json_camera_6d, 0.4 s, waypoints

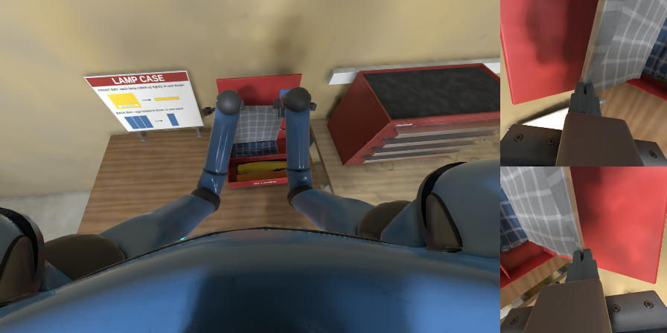R 129 -262 715, -6 -29 96, -5 -96 -29, 2. L -73 -251 708, -5 -28 96, 5 96 29, 2. Base. Head -6 63. Camera 834, 0 -46 -89
{"right": {"position": [0.129, -0.262, 0.715], "rotation": [-0.997, 0.060, -0.041, -0.046, -0.957, -0.288], "gripper": 0.002}, "left": {"position": [-0.073, -0.251, 0.708], "rotation": [0.998, -0.060, 0.036, 0.048, 0.957, 0.287], "gripper": 0.002}, "base": [0.000, 0.000, 0.000], "head": [-0.102, 1.098]}

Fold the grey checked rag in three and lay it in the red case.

{"right": {"position": [0.127, -0.270, 0.733], "rotation": [-0.998, 0.053, -0.039, -0.040, -0.957, -0.288], "gripper": 0.003}, "left": {"position": [-0.075, -0.260, 0.727], "rotation": [0.998, -0.055, 0.031, 0.043, 0.956, 0.291], "gripper": 0.002}, "base": [0.000, 0.000, 0.000], "head": [-0.102, 1.098]}
